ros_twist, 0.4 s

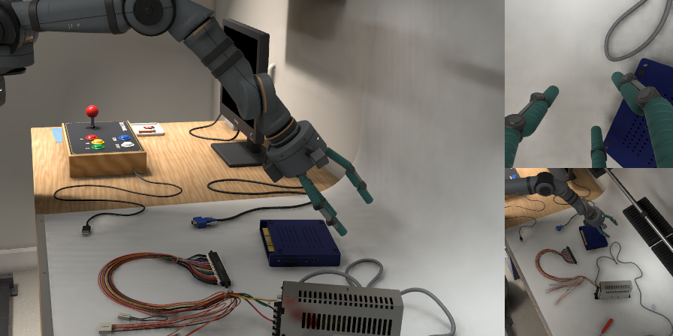R 871 -51 78, 64 7 -77, -30 -90 -33, 84. Base. Camera 653 -1263 563, 2 95 -31, 100 -1 4

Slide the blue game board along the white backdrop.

twist: {linear: {x: 0.011, y: 0.004, z: -0.020}, angular: {x: 0.00, y: 0.00, z: 0.00}}
gripper: {position: 0.084}
cmd_vel: {linear: {x: 0.000, y: 0.000}, angular: {z: 0.000}}
